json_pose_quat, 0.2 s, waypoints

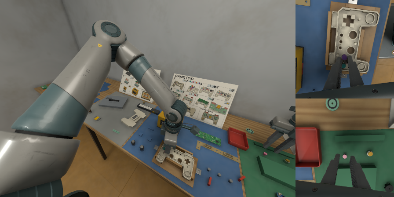R 623 -443 61, 0 1 -100, -33 -95 -1, 28. L 432 41 43, 0 0 -100, -99 -10 0, 16. Base. Camera 137 31 545, 77 31 -56, 38 -93 0
{"right": {"position": [0.623, -0.443, 0.061], "rotation": [0.003, -0.986, 0.166, 0.001], "gripper": 0.028}, "left": {"position": [0.432, 0.041, 0.043], "rotation": [0.000, -0.743, 0.669, 0.001], "gripper": 0.016}, "base": [0.000, 0.000, 0.000]}

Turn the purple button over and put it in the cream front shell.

{"right": {"position": [0.620, -0.441, 0.040]}, "left": {"position": [0.432, 0.041, 0.042]}}
